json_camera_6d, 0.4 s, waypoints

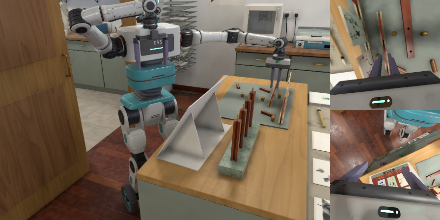R -59 -212 1255, 3 91 42, 87 -23 43, 128. L 666 -147 1640, 2 91 41, -90 -16 41, 22. Base. Camera 663, -3 -91 -42
{"right": {"position": [-0.059, -0.212, 1.255], "rotation": [-0.489, -0.353, 0.798, 0.872, -0.232, 0.432], "gripper": 0.128}, "left": {"position": [0.666, -0.147, 1.640], "rotation": [-0.444, 0.374, -0.814, -0.896, -0.161, 0.415], "gripper": 0.022}, "base": [0.000, 0.000, 0.000]}

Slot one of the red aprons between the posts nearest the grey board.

{"right": {"position": [-0.059, -0.212, 1.255], "rotation": [-0.489, -0.353, 0.798, 0.872, -0.232, 0.432], "gripper": 0.128}, "left": {"position": [0.669, -0.149, 1.645], "rotation": [-0.444, 0.385, -0.809, -0.896, -0.158, 0.416], "gripper": 0.022}, "base": [0.000, 0.000, 0.000]}
